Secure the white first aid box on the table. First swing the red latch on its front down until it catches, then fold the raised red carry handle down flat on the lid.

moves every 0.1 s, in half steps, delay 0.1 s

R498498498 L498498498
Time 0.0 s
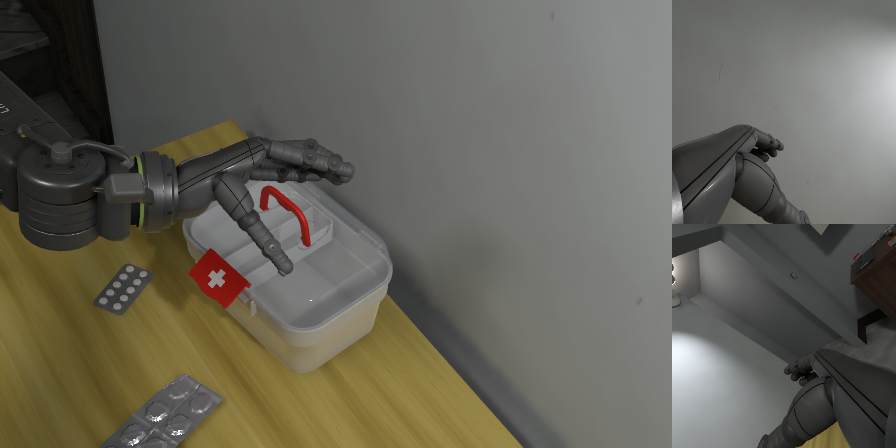C545 R490669300565495576576518437080t513490603i518589604m503590605r489590602l476588586e420721236 L505663418585541465452530418081t513510603i518411604m503411605r489410602l476412586e402660465

Lt506497501i500497499m500499500
Lt531478501i501492497m500492499r500497499
Lt549452489i503479488m500481496r499490496l498496498
Lt544430472i504473481m500470487r497477487l495492494
Lt512423460i504476481m500471483r496474483l492487488
Lt490444468i502486486m500483489r497483488l492488488
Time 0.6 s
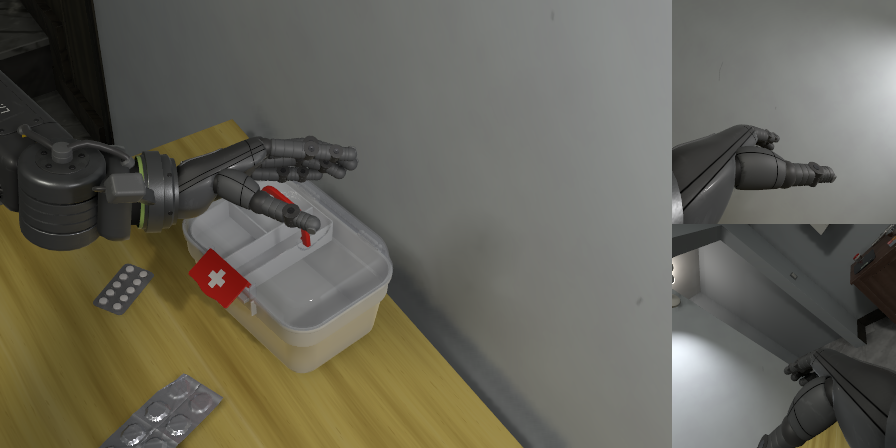C545 R490669300565495576575519437080t513490603i518589604m503590605r489590602l476588586e420721236 L505663418584541465452530418058t566458589i521388591m503387598r488394595l474408583e403660465

Li501497497m500492493r498492493l495493493
Lt490492497i499503503r499496497
Lt495504505i494522517m500520512r500507506l499501501
Lt492517510i492550524m500560514r502541517l501519510
Lt484529509i494567518m501584487r505577500l508552505
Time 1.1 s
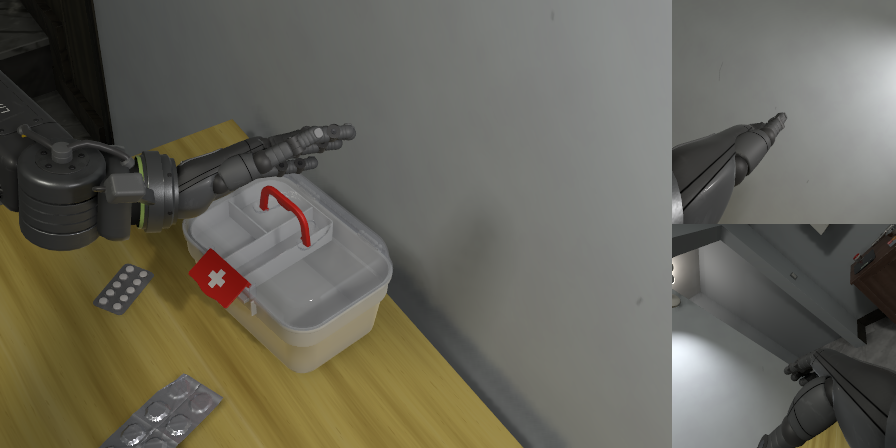C545 R490669300565495576575519437080t513490603i518589604m503590605r489590602l476588586e420721236 L505663418584541465452530418022t551417565i521386589m503377591r485381585l468401577e403660465

Lt474537501i497555507m502568463r506574467l513564481
Lt476532496m502533460r505546455l511547466
Li500511498m501507479r502513468l507518468
Lt493510497m500501493l503502487
Lt496503497m500500498r500500497l501500495
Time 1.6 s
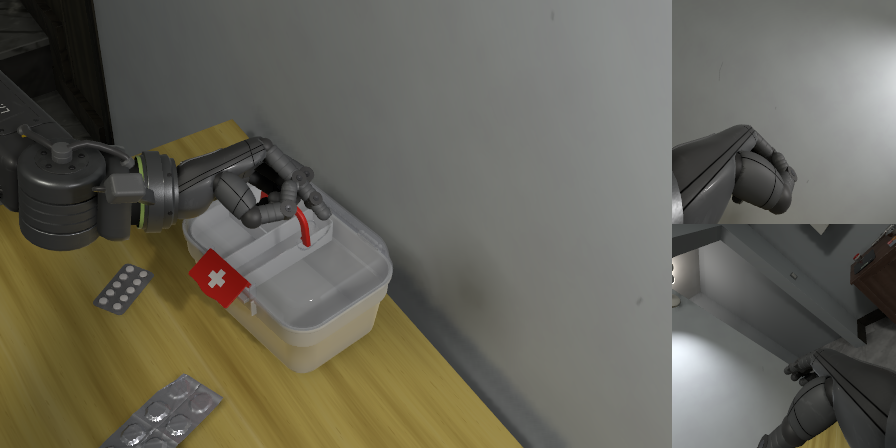C545 R490669300565495576575519437080t513490603i518589604m503590605r489590602l476588586e420721236 L505663418584541465452530418000t522459571i514454606m505463564r492466559l481468556e403660465

L492510514507500503500t498502497i501505499l500500497
L485526537516500507500r500500499
L473546562527502511500t499501499i500504499
L464564580535502516500
L457576587542500517500
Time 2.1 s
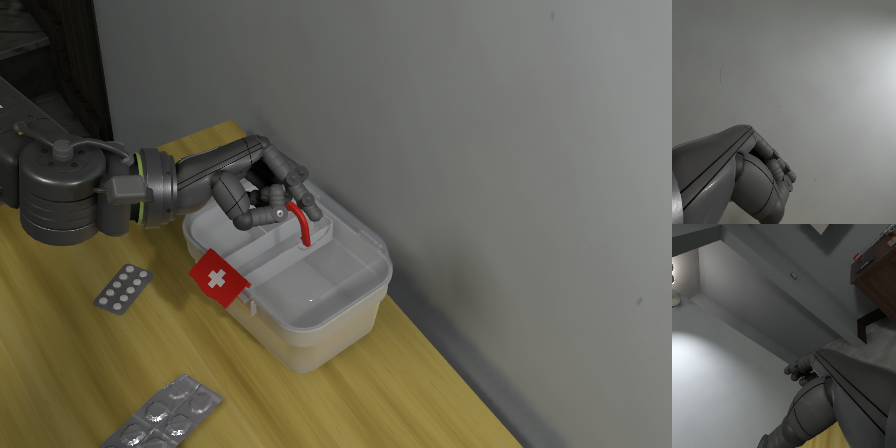C545 R491669300565495576576519437080t513490603i518589604m503590605r489590602l476588586e420721236 L503669425582547469450536421000t518463567i514459605m505463562r492466556l481468550e392655463

L453584588544498518500
L451588584544496518500
R498500498 L450590581546496516500
L447592577546496516500e459502485
L446596573546496516500
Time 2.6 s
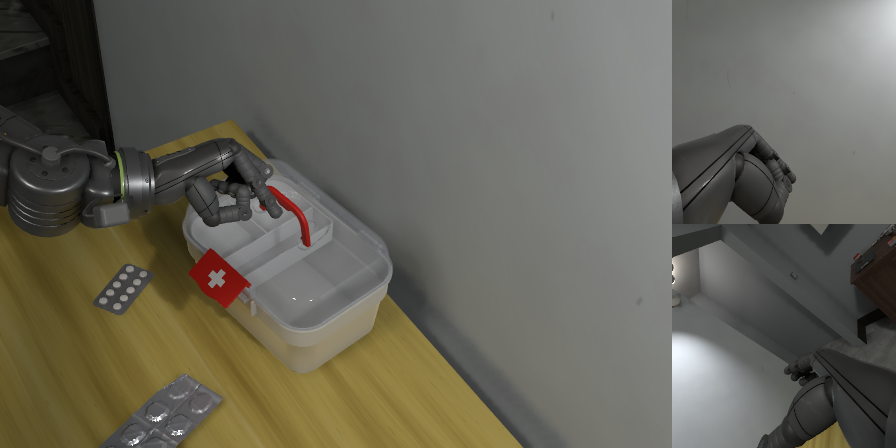C545 R490669300565495576576519437080t513490603i518589604m503590605r489590602l476588586e420721236 L494686442577563486446552434000t518463567i514460605m505463562r492466556l481468550e380654459

L446598571544494516500
L447600567544494516500
L449600566546492516500
L449602562546492516500
L452600558543492514500e510526512
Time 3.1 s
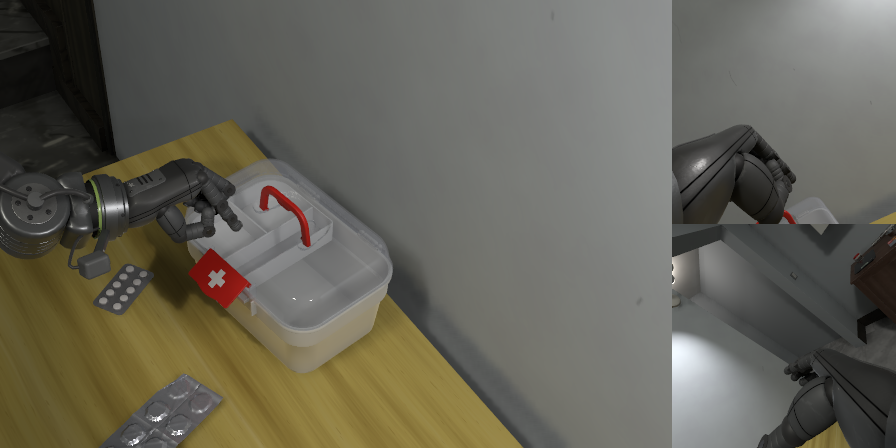C545 R490669300565495576576519437080t513490603i518589604m503590605r489590602l476588586e420721236 L484707458569571512442565451000t518463567i514460605m505463562r492466556l481468550e374658458

L455594551539492513500e521522514
L463582543535494512500e525520516
L470566534528494509500
L478544522520496507500
L488522510
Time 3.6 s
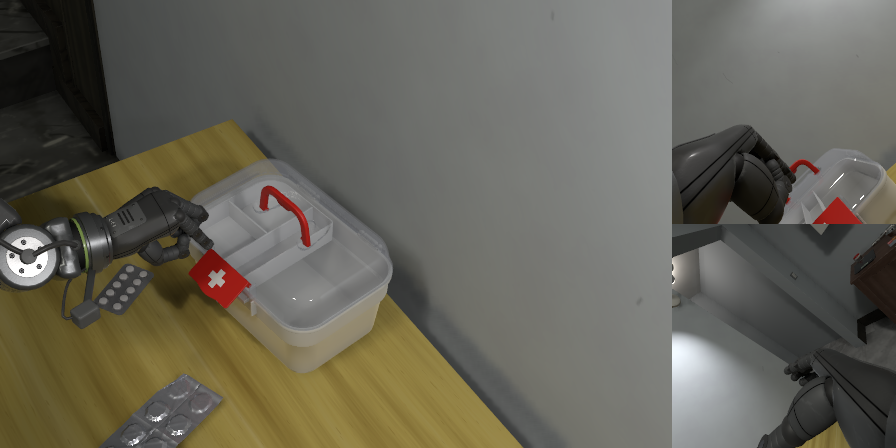C545 R490669300565495576575519437080t513490603i518589604m503590605r489590602l476588586e420721236 L474728471562570536438572469000t518463567i514460605m505463562r492466556l481468550e378665462

hold
hold
L498498498
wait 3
L496496499
hold
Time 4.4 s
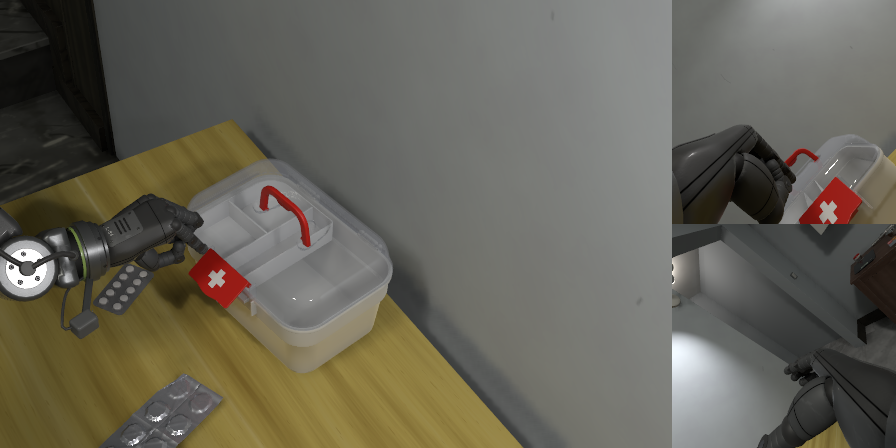C545 R490669300565495576575518437080t513490603i518589604m503590605r489590602l476588586e420721236 L473730472561569539437572470000t518463567i514460605m505463562r492466556l481468550e378665462

hold
hold
L492534491502498498500
L489566484503498495500
L496578491505498495500
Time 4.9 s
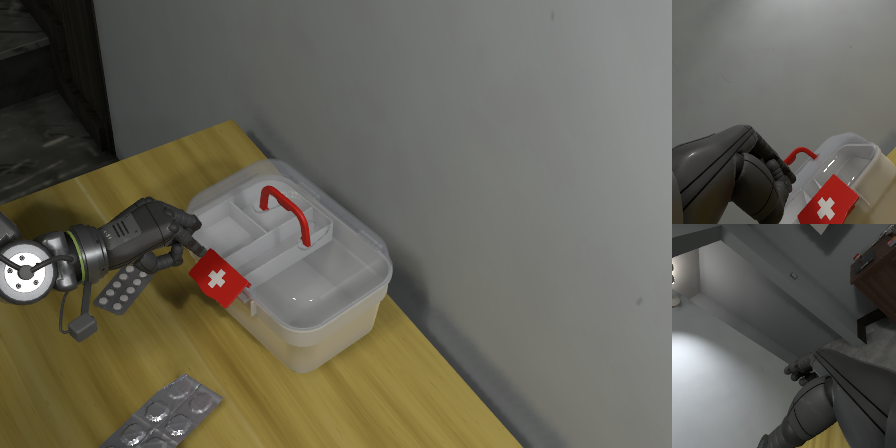C545 R490669300565495576575519437080t513490603i518589604m503590605r489590602l476588586e420721236 L473732471561569539438572470000t518463567i514460605m505463562r492466556l481468550e379666462

L506566501503500495500
L512552508
L510542510502500498500
L508534509
L508526509
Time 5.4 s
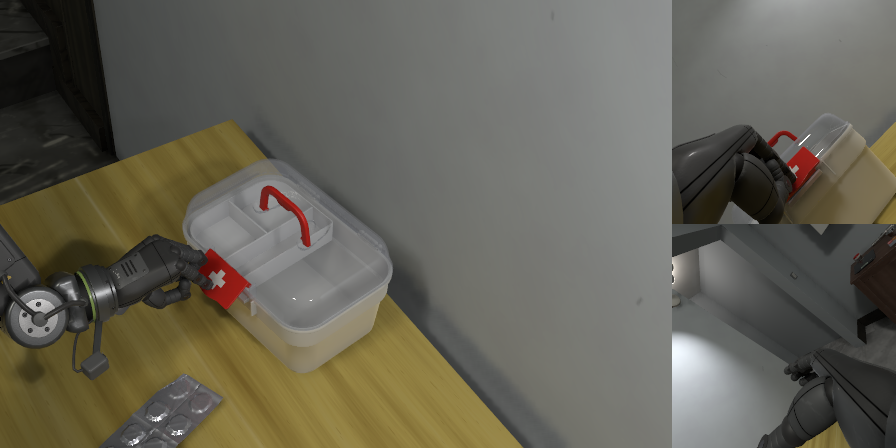C545 R490669300565495576575519437080t513490603i518589604m503590605r489590602l476588586e420721236 L474745472563566541440575472000t518463567i514460605m505463562r492466556l481468550e389674466

L510520508
L510516508
L508512509502500498500
L507510507
L505506505
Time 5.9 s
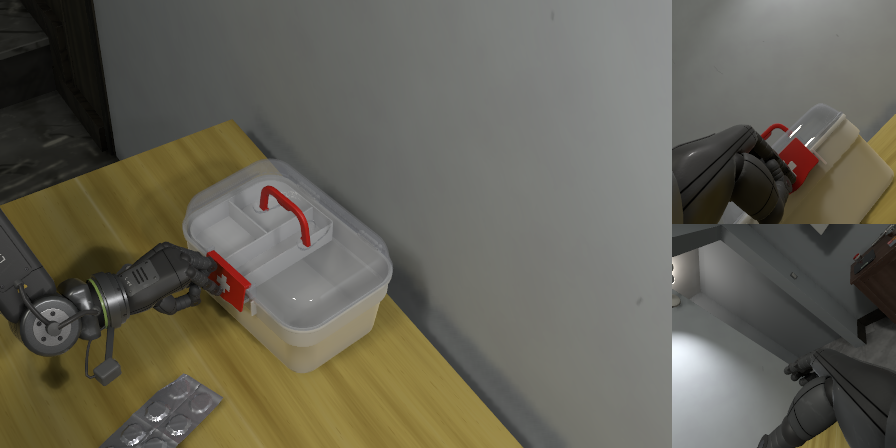C545 R490669300565495576575519437080t513490603i518589604m503590605r489590602l476588586e420721236 L477750474564565541441575472000t518463567i514460605m505463562r492466556l481468550e395677467

hold
hold
hold
L488482488498500502500
L478462482497500505500
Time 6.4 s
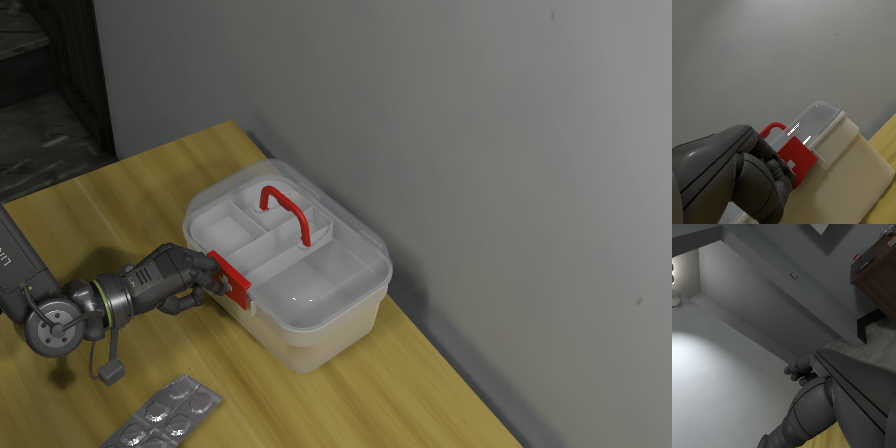C545 R490669300565495576575518437080t513490603i518589604m503590605r489590602l476588586e420721236 L477750475564565541441576473000t518463567i514460605m505463562r492466556l481468550e397678467

L481434483497500505500
L490412492497500507500
L510402508495500507500
L529406525495500507500
L548426542495502507500
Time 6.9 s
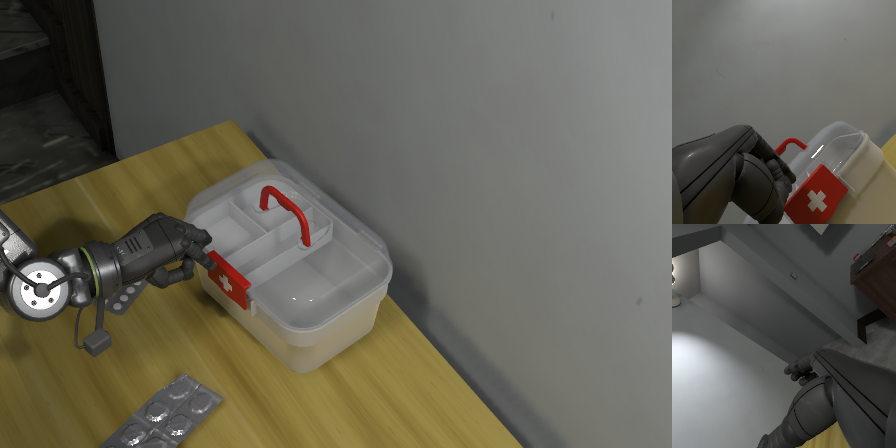C545 R490669300565495576575518437080t513490603i518589604m503590605r489590602l476588586e419721236 L477734474559570539437571469000t518463567i514460605m505463562r492466556l481468550e383668464

L561452554495502507500
L564476557495500505500
L559494554497500505500
L539500535
L519502517
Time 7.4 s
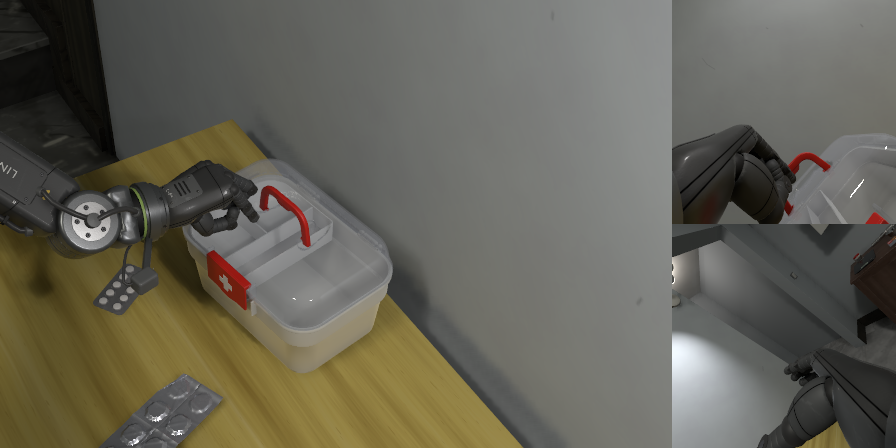C545 R490669300565495576575519437080t513490603i518589604m503590605r489590602l476588586e420721236 L488728484556574536433567468000t518463567i514460605m505463562r492466556l481468550e386667465

hold
hold
hold
L498498500
L505498505
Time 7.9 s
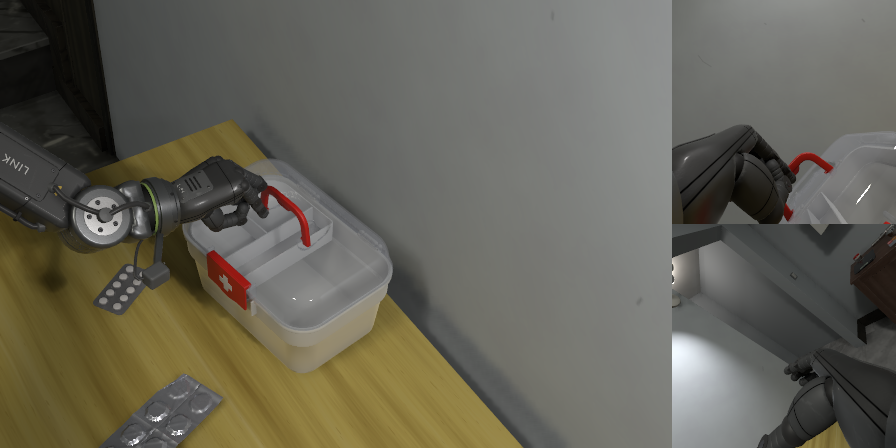C545 R490669300565495576575518437080t513490603i518589604m503590605r489590602l476588586e419721236 L490728485556574537433567468000t518463567i514460605m505463562r492466556l481468550e389668465

L517498515498498500500
L527498525
L532498531496500503500
L532498531
L529502527498500502500
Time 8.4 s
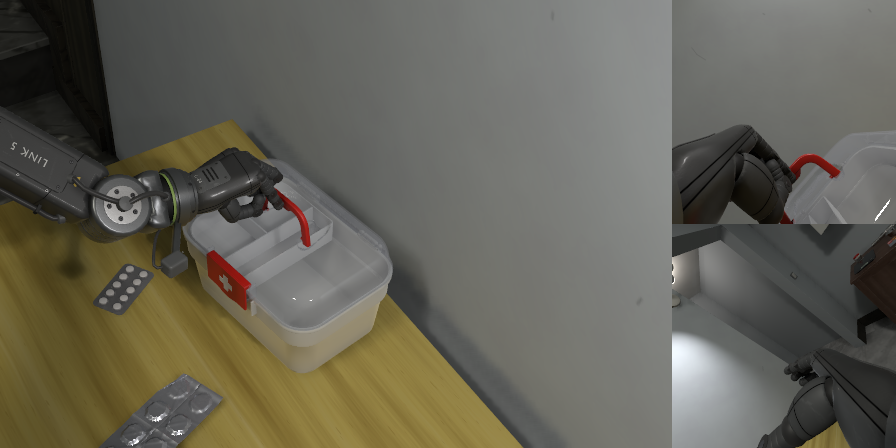C545 R490669300565495576575519437080t513490603i518589604m503590605r489590602l476588586e420721236 L495729490556575536432566467000t518463567i514460605m505463562r492466556l481468550e392669466

L527508523
L522514520500498502500
L519518517498500502500
L515522514498500502500
L512522510498500502500
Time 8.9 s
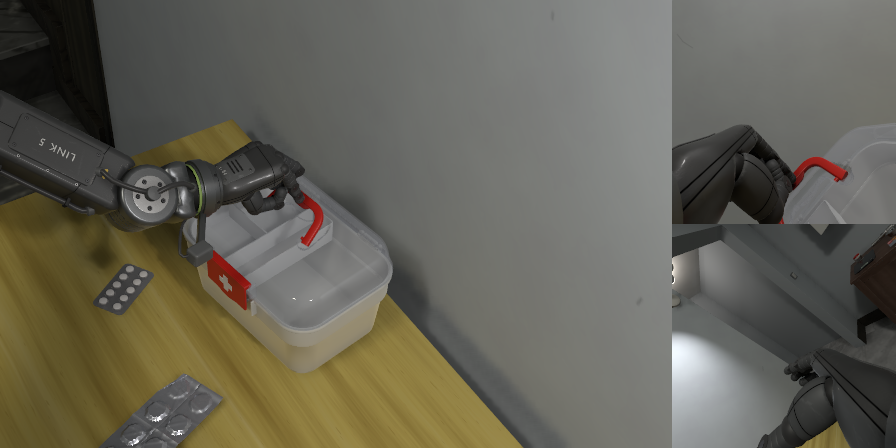C545 R490669300565495576575519437080t513490603i518589604m503590605r489590602l476588586e419721236 L501732495554577535431564466000t518463567i514460605m505463562r492466556l481468550e398671467

L507522507
L505516503498500502500
L500510502
hold
hold
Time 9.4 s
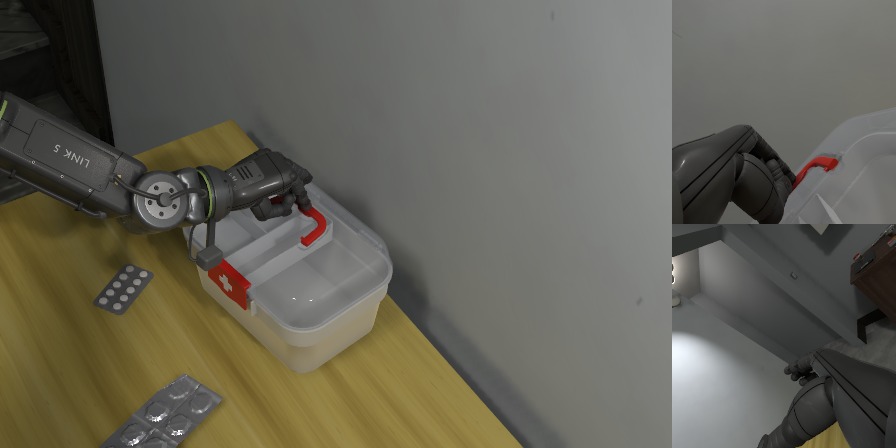C545 R490669300565495576575518437080t513490603i518589604m503590605r489590602l476588586e419721236 L502736496553578534430563465000t518463567i514460605m505463562r492466556l481468550e402673467

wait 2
L495472495502500500500
L490446490
L474418478504500497500
L457404465505500495500
L440402450505500493500
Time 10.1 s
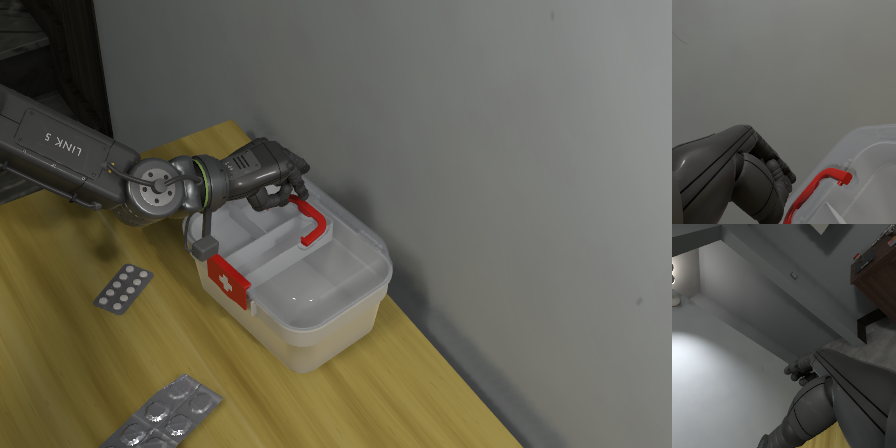C545 R491669300565495576575518437080t513490603i518589604m503590605r489590602l476588586e419721236 L500727494553577535431564466000t518463567i514460605m505463562r492466556l481468550e394668466

L429412438504502491500
L425428437504502491500
L430446440504502491500
L452468458505500493500
hold
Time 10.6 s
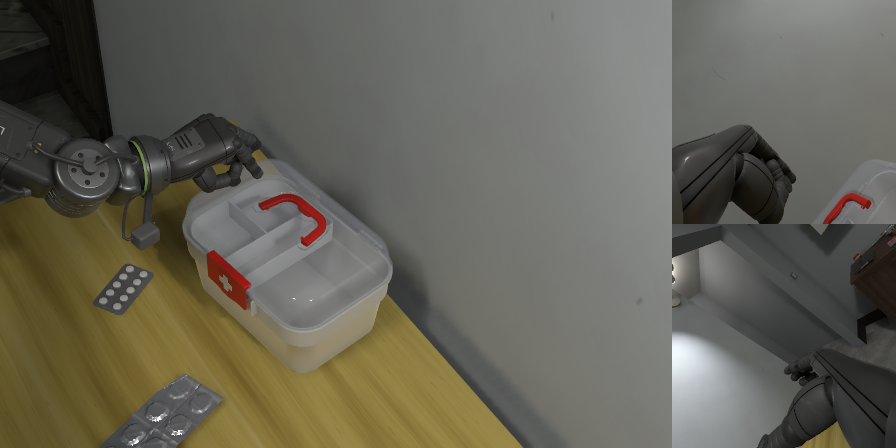C545 R490669300565495576575518437080t513490603i518589604m503590605r489590602l476588586e420721236 L486711483558572538434569469000t518463567i514460605m505463562r492466556l481468550e378660460

hold
L498498498
hold
hold
hold
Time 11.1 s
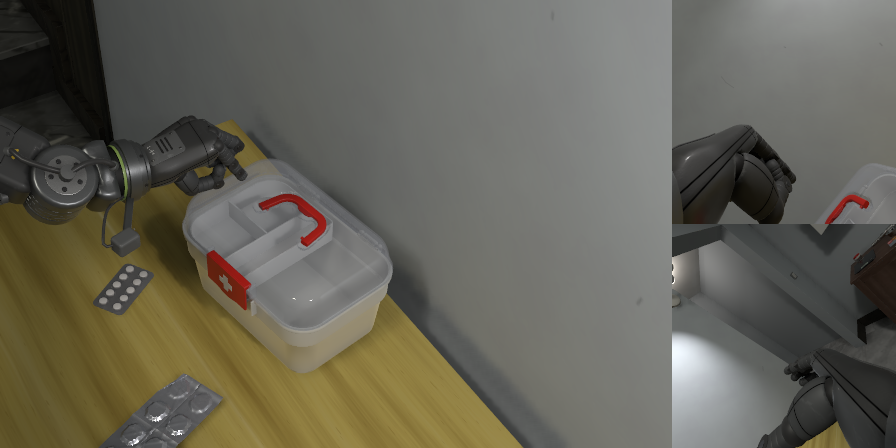C545 R490669300565495576575518437080t513490603i518589604m503590605r489590602l476588586e420721236 L485710481558571538435570469000t518463567i514460605m505463562r492466556l481468550e377660460

hold
Lt500500507i499493502m500500503r500500501
Lt498506524i499477504m499496519r500501511l501501505
Lt496526536i501462502m498477537r499490534l500499522
Lt495546529i503463499m498457538r498465545l498479539
Lt497542514i501472496m499456524r498443534l494450533
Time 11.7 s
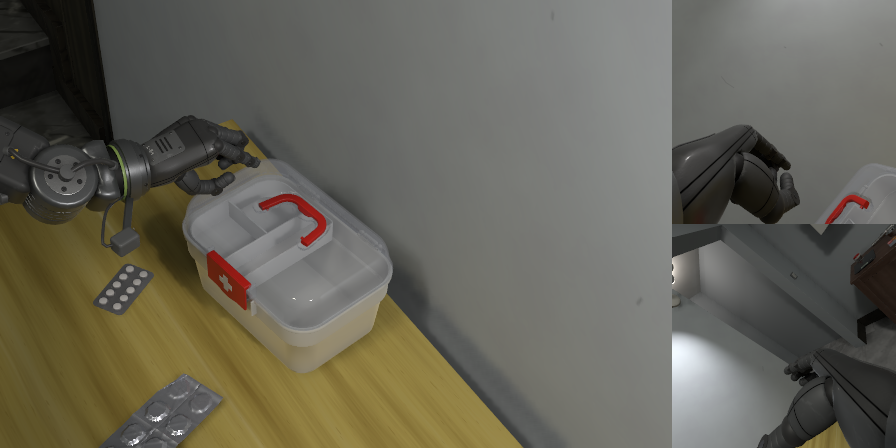C545 R490669300565495576575518437080t513490603i518589604m503590605r489590602l476588586e420721236 L484710481558571538435570469018t515474597i514432608m504454590r491465578l482470563e377660460

Lt499525502i503485497m500467508r499456515l495446515
Lt500511498i502492498m500483501r500473501l498465499
Lm500492500r500490498l500485494
hold
hold
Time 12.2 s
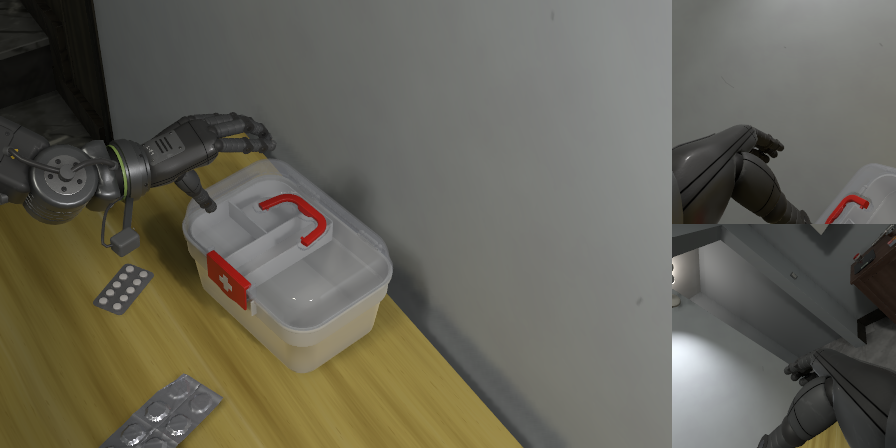C545 R490669300565495576575518437080t513490603i518589604m503590605r489590602l476588586e420721236 L484710481558571538435570469081t513511603i517411604m503411606r490410602l477414587e377660460

hold
hold
hold
hold
hold
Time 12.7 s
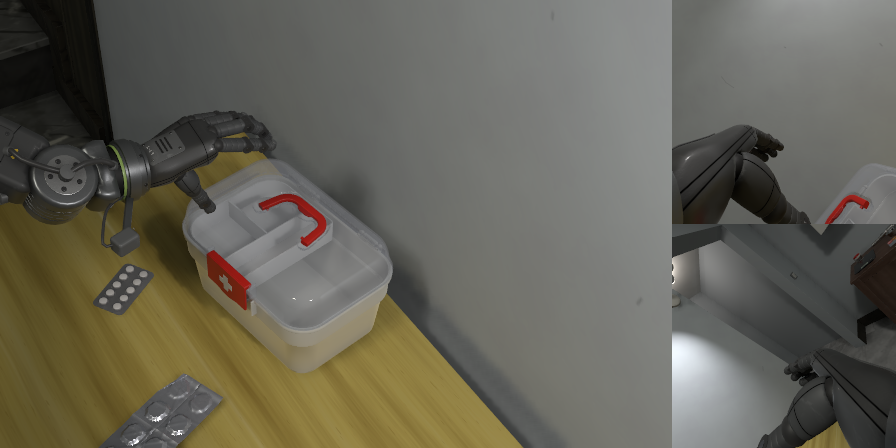C545 R490669300565495576575518437080t513490603i518589604m503590605r489590602l476588586e420721236 L484710481558571538435570469081t513511603i517411604m503411606r489410602l477413586e377660460

hold
hold
hold
hold
hold
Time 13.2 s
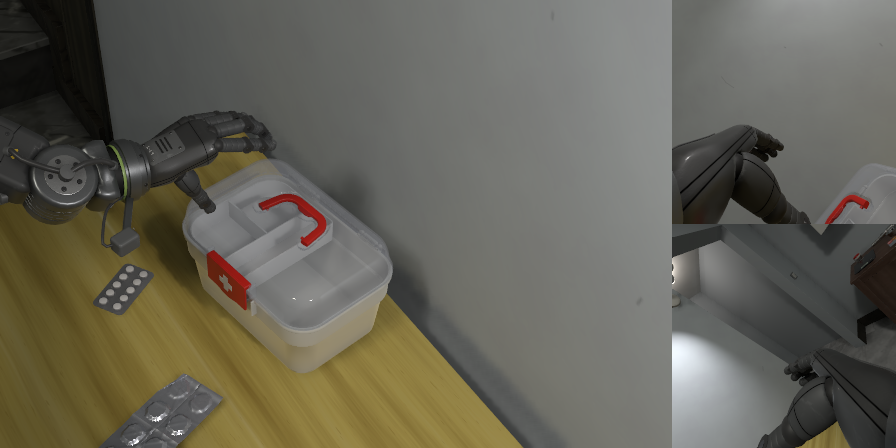C545 R490669300565495576575518437080t513490603i518589604m503590605r489590602l476588586e420721236 L484710481558571538435570469081t513511603i517411604m503411606r489410602l477413586e377660460

done
